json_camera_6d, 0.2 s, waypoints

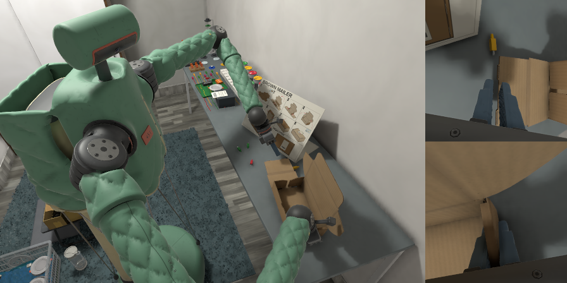R 399 357 1024, 52 49 70, 15 75 -64, 9. L 315 54 1287, 51 83 23, -8 31 -95, 10. Base. Camera 989, -5 -76 -65
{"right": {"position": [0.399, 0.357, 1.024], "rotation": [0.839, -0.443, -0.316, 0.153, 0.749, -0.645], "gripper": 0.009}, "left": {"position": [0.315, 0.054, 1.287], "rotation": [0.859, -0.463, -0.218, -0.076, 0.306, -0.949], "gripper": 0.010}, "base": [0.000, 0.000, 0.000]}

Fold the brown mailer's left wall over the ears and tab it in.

{"right": {"position": [0.399, 0.358, 1.024], "rotation": [0.832, -0.449, -0.326, 0.153, 0.750, -0.643], "gripper": 0.000}, "left": {"position": [0.314, 0.066, 1.315], "rotation": [0.866, -0.455, -0.208, -0.110, 0.234, -0.966], "gripper": 0.010}, "base": [0.000, 0.000, 0.000]}
